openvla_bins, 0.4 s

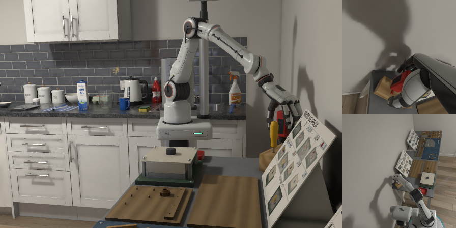R 472 56 1453, 1 98 18, 72 11 -69, 91, tips 21 7 177, 30 123 178, 6 115 178, -17 115 173, -37 119 157. Base. Camera 471, -2 -98 -17

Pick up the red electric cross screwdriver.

128 128 128 128 128 128 148 128 131 128 128 124 128 128 123 128 128 123 128 128 132 127 128 128 128
